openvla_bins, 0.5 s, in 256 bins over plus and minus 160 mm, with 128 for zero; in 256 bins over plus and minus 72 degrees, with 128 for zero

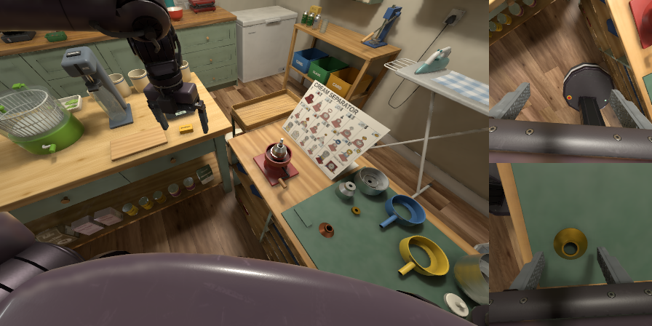R 444 505 411, 0 59 81, 88 -38 28, 72. L -171 -104 468, 0 59 81, 99 10 -7, 110. Base. Camera 691, 0 -59 -81

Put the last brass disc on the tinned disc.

127 142 147 128 128 128 167 128 128 128 128 128 128 255 128 128 128
